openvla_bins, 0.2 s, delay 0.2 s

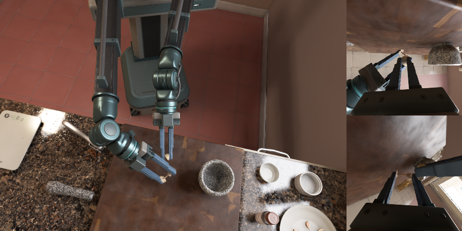R -22 189 693, 69 60 41, 72 -61 -33, 44. L -21 127 698, 1 100 9, 99 -2 16, 13. Camera 796, 6 -41 -91

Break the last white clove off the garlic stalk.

129 129 130 109 109 121 110 136 123 131 129 128 122 0
